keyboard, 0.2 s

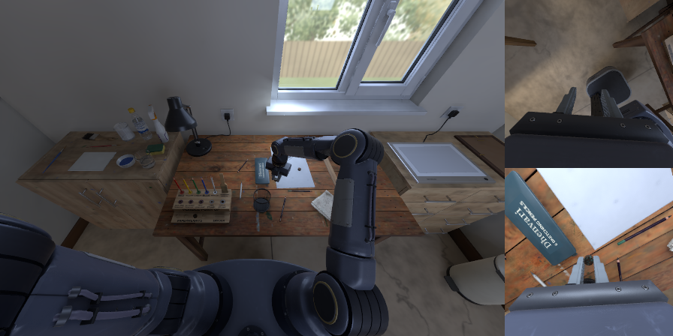R 123 701 517, 0 100 0, 89 0 -46, 17. L -470 496 -19, 0 100 0, 64 0 76, 47. Base. Head 0 50. Camera 780, 0 77 64, 100 0 0

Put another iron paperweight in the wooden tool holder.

R> a42 r23 s22 q2 x17
